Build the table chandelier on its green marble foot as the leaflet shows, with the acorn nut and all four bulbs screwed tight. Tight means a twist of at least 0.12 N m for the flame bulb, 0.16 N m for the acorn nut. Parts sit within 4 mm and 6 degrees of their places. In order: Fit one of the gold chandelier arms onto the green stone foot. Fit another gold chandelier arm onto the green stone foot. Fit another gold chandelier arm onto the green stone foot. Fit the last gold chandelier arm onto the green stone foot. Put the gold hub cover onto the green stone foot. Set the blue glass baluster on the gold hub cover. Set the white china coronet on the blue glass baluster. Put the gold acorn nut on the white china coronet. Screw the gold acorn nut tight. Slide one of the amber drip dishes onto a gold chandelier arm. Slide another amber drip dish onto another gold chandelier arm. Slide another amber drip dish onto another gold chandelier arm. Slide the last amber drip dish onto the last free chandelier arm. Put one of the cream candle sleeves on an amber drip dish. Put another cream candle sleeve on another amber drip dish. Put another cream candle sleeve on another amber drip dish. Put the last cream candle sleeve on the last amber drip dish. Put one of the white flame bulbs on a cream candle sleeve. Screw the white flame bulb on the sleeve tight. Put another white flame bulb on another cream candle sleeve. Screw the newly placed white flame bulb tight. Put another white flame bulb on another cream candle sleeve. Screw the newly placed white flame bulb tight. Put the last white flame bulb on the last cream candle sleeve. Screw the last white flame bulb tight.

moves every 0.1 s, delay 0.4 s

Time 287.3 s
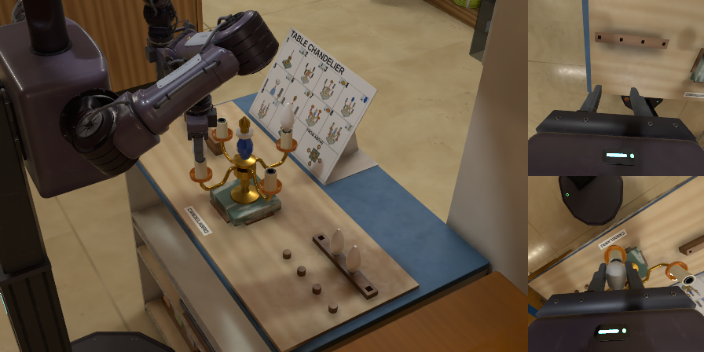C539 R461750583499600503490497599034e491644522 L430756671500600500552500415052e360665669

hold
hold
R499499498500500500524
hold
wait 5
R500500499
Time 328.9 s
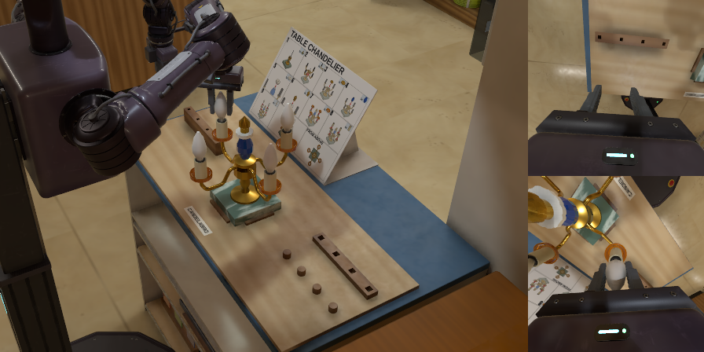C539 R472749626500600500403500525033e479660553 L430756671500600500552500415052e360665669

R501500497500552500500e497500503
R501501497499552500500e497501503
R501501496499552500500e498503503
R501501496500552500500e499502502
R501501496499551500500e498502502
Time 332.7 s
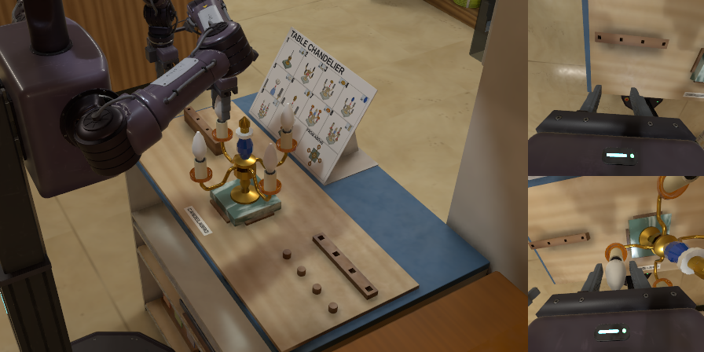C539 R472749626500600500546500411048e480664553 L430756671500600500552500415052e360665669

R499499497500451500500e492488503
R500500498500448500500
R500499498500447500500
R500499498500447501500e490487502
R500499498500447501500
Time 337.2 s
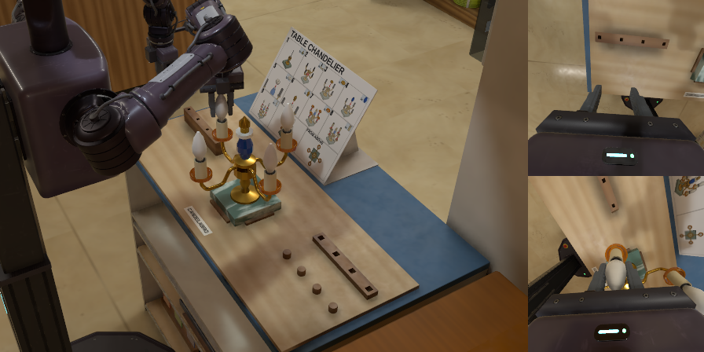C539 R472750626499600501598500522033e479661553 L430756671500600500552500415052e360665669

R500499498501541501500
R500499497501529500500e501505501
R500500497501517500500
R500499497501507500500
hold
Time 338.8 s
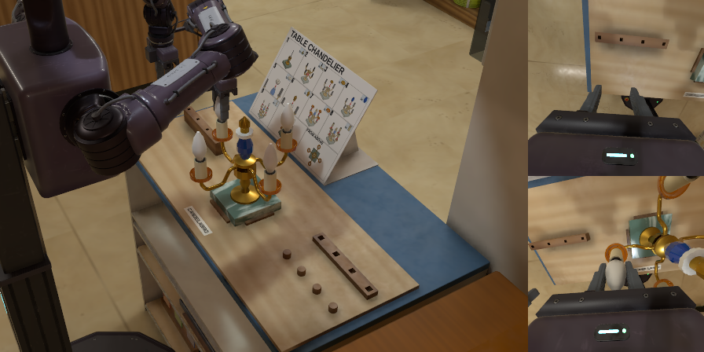C539 R472750626500600501546500411033e481665553 L430756671500600500552500415052e360665669

hold
hold
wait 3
R498499498501492500500
R499500498501482500500
R500500497500470500500
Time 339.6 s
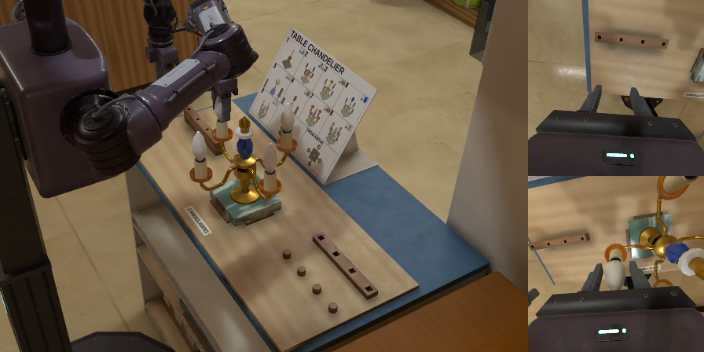C539 R472750626500600500546500411048e481665553 L430756671500600500552500415052e360665669

R500499497500458500500
R500499498501452500500e493487502
R500499498500449500500
R499499498500448499500
R499499498501448500500
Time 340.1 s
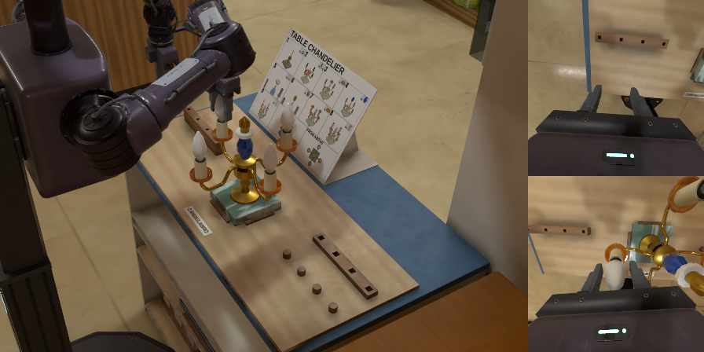C539 R472750626500600501568501427048e481664553 L430756671500600500552500415052e360665669

R500499498500448500500e490487503
R501499498500448499500
R500499499500448500500
R499499499500448500500e493496503
R500499499501448500500e496500503
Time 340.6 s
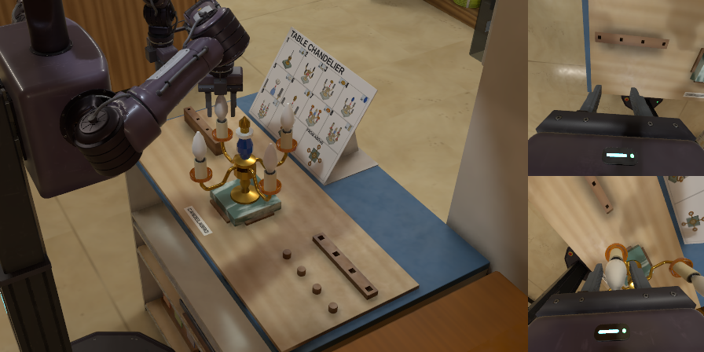C539 R472750626499600501600501506048e477656552 L430756671500600500552500415052e360666669

R500500498501448500500e498502502
R500499498500448499500e498503503
R500499499500448499500e498504504
R499500499500448500500e498503503
R499500499500447500500e497501503
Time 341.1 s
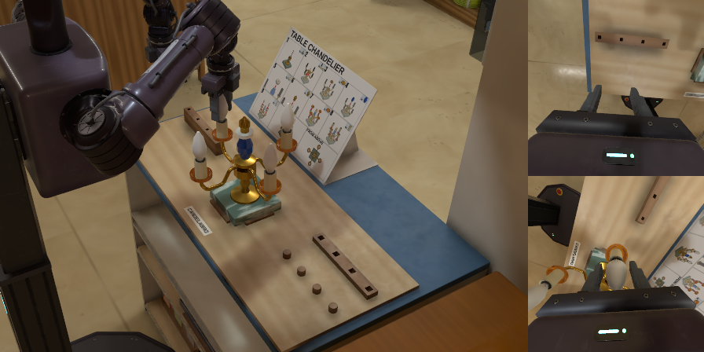C539 R472750626499600500539500592048e473651553 L430756671500600500552500415052e360665669

R500499499501448500500e498501502
R499499498501448500500e499502502
R499499498500448500500e498502502
R499499498500448499500e498502503
R499499499500449499500e499503502
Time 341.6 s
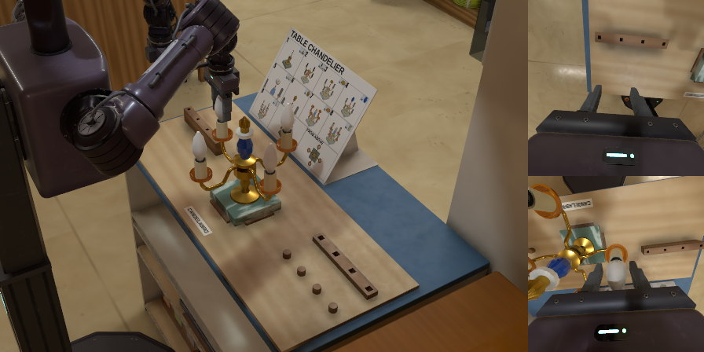C539 R473750626500600499443500582048e473651554 L430756671500600500552500415052e360665669

R499499499500451500500e499502502
R499500498500461500500e499502502
R499499498500473500500
R499499498500485500500
R500499498500494500500
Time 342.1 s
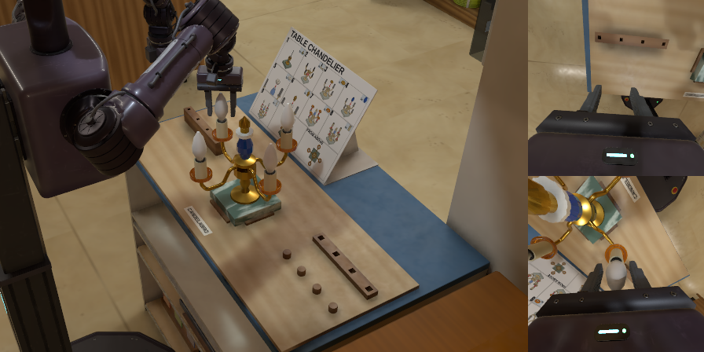C539 R472750626501600500400501496048e473651554 L430756671500600500552500415052e360665669

hold
hold
R499499498501501500494
hold
R499500498500500500500
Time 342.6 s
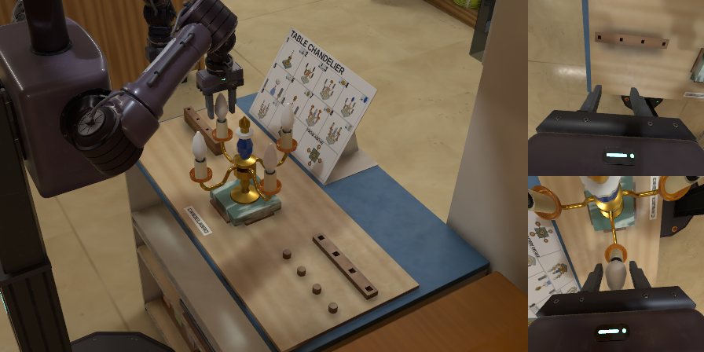C539 R472750626501600500412501452048e472650554 L430756671500600500552500415052e360665669

hold
hold
R500499498500500500494
hold
R500499498500500500494
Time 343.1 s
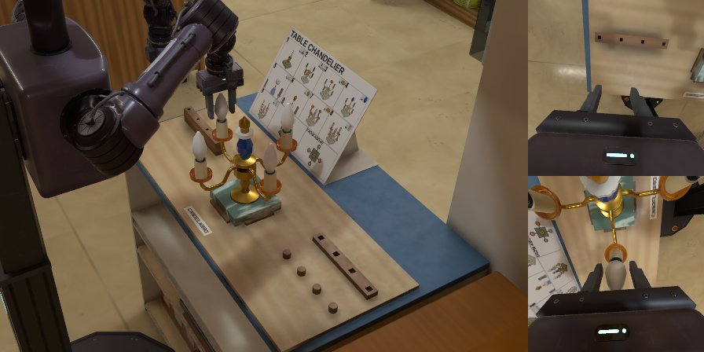C539 R472750626501600500412501452048e472650554 L430756671500600500552500415052e360665669

hold
R499499499500500500494
hold
R499499498501500500494
hold
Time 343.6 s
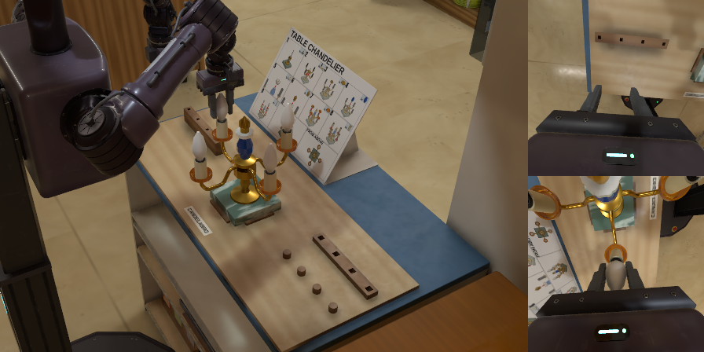C539 R472750626500600500412500452034e472651554 L430756671500600500552500415052e360665669

R500499499500507500500
R500499499500518500500
R500499498500531500500
R500499498500542500500
R500499498500549500500
R500499498500552500500
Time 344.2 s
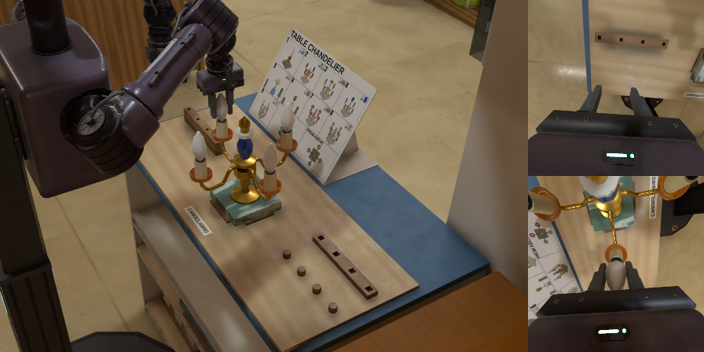C539 R472750626500600500410500456034e472651554 L430756671500600500552500415052e360665669

R500499498500553500500
R500499498500553500500e503511502
R500499498500553500500e501508502
R500499497500553500500e500504501
R500499497500553500500e499501501
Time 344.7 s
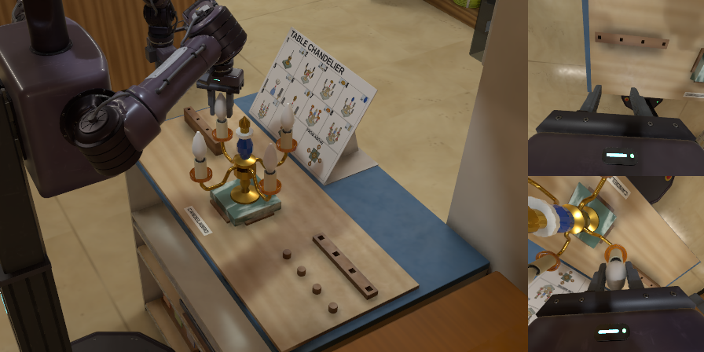C539 R472750626500600500406500535034e477658554 L430756671500600500552500415052e360665669

R500499497500553500500e499500501
R500499496500553500500e499501501
R500499496500553501500e499501501
R500499496500553501500e499500501
R499499495500553500500e500501501
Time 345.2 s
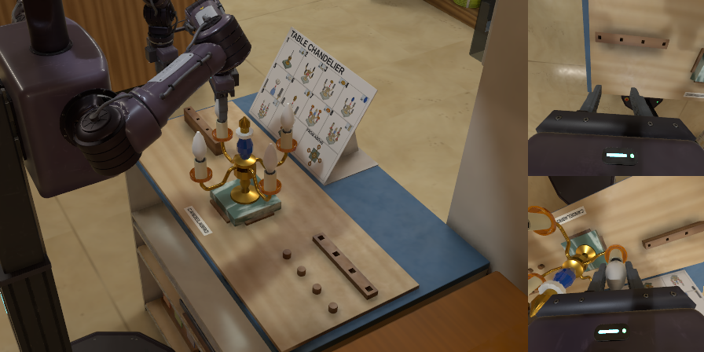C539 R472750626500600500471500596034e479661553 L430756671500600500552500415052e360665669

R499499495500552500500e499500501
R499499495500550501500e499502502
R498499495500541500500e499501501
R498499495500530500500e498501503
R498500496499518501500
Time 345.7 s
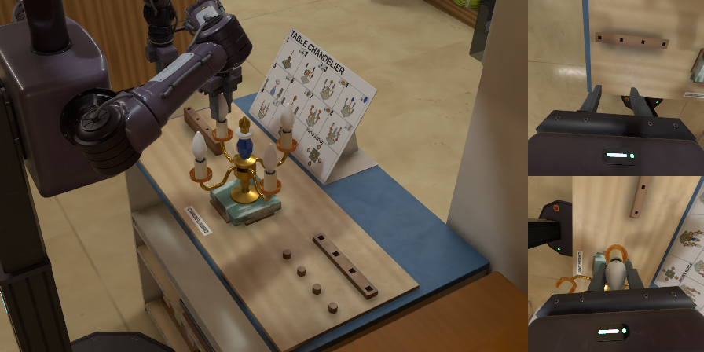C539 R472750626499600501574500567034e479661553 L430756671500600500552500415052e360665669

hold
hold
hold
R498499498500501500524
hold
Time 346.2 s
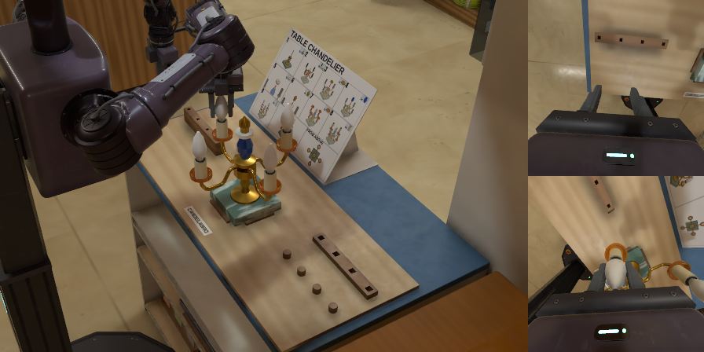C539 R472750625500600501600500509034e480660552 L430756671500600500552500415052e360665669

hold
hold
hold
R499500498
hold
hold
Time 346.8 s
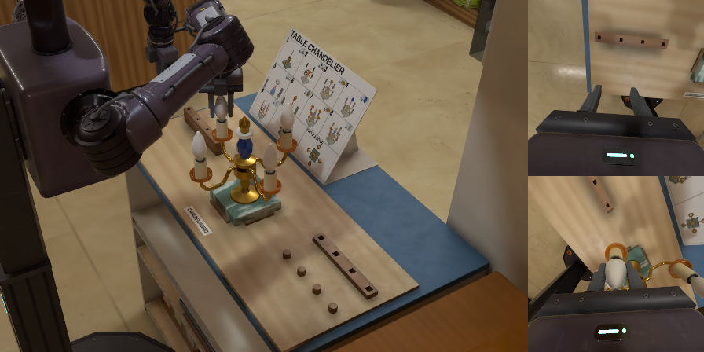C539 R472750625500600501600500508042e480661552 L430756671500600500552500415052e360665669

hold
hold
R499488498
R500476497e495484497
R503468491e496475491
R507465482e499471483
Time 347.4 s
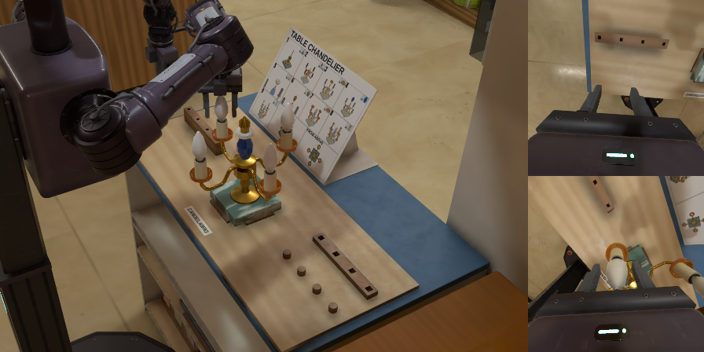C539 R472751625500600501600500507058e479661553 L430756671500600500552500415052e360665669

R514468467e508470470
R520473454e517476459
R524478447e520482453
R525483444e513481450
R524487444e509483450
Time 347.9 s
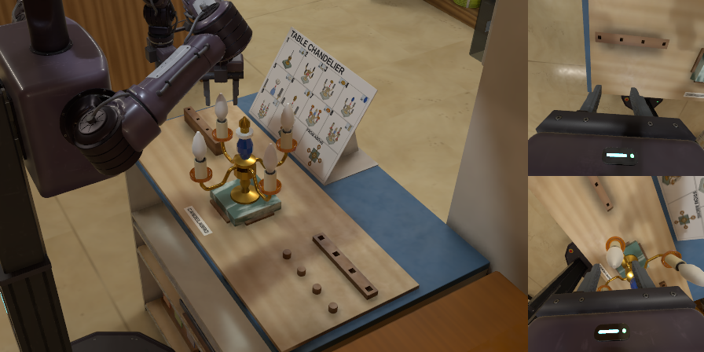C539 R473738622500600501600500507058e479650547 L430756671500600500552500415052e360665669

R523490444e508490450
R524492443e507495450
R525494443e505499450
R526496443e502502452
R526498443e499505453
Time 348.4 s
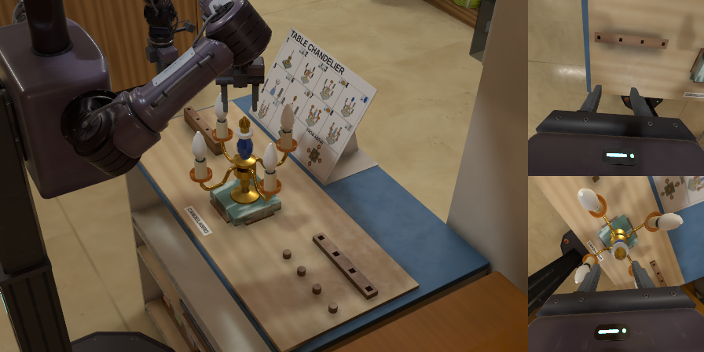C539 R487727594500600501600500507058e488638519 L430756671500600500552500415052e360666669

R525500443e496507455
R524502443e494509457
R524504443
R525507444
R525511444
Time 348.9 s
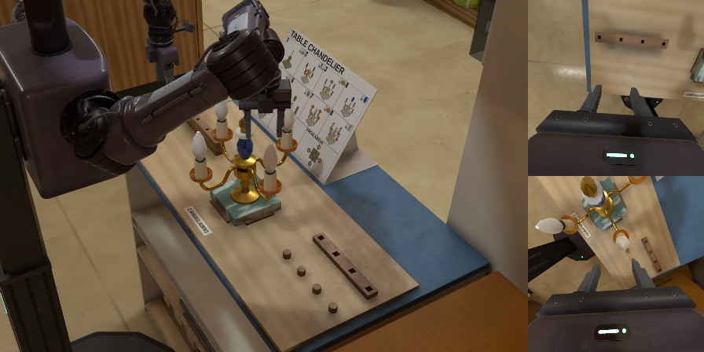C539 R502724563500600501600500507058e490638489 L430756671500600500552500415052e359666669

R525515446e492518470
R522522451e494521475
R518527459e498524480
R511527473
R505522487
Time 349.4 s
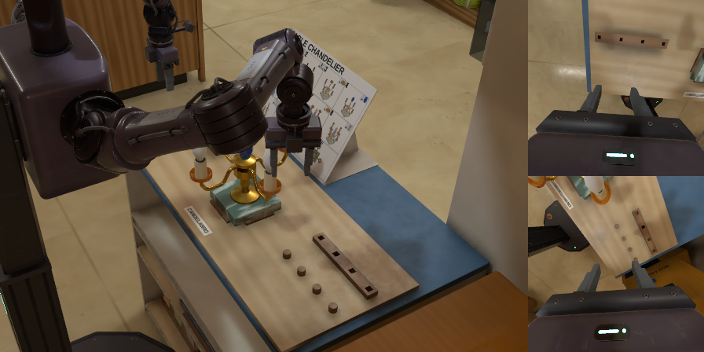C539 R516727533499600501600501508058e487647464 L430756671500600500552500415052e359666669

R502512496
hold
hold
hold
hold
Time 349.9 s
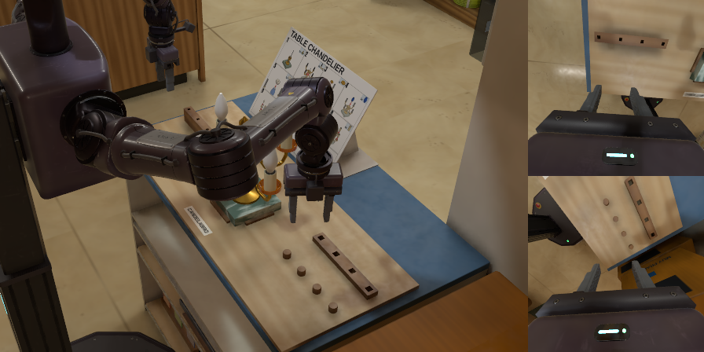C539 R524741514499600501600501507058e485658454 L430756671500600500552500415052e360665669

hold
R499499500
R498499500
hold
hold
R499500500
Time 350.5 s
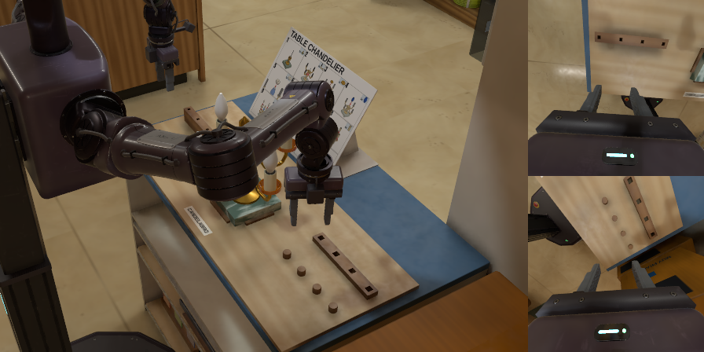C539 R525742515500600501600500507058e485658454 L430756671500600500552500415052e360665669

hold
hold
R499499499
hold
hold
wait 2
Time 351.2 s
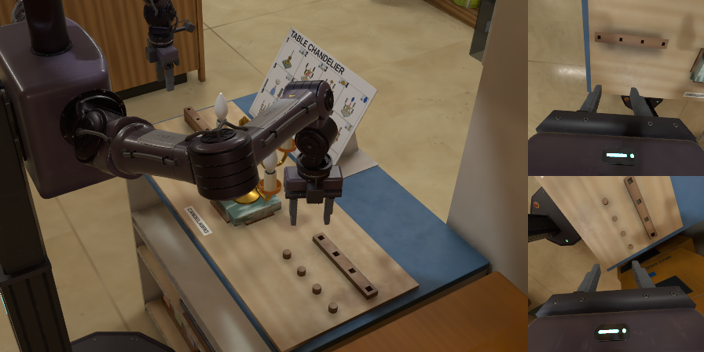C539 R525742515500600501600500507058e485658454 L430756671500600500552500415052e360665669

hold
hold
hold
hold
hold
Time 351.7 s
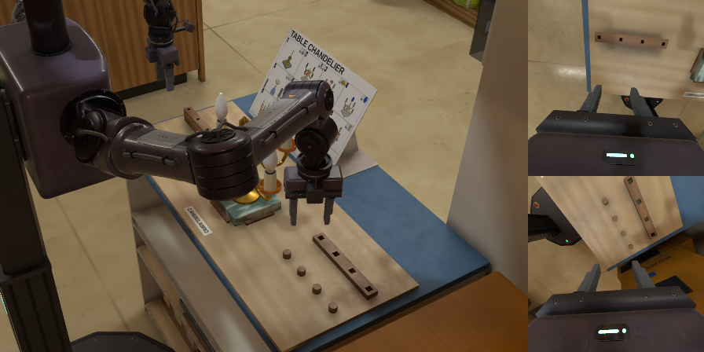C539 R525742515500600501600500507058e485658454 L430756671500600500552500415052e360665669

done
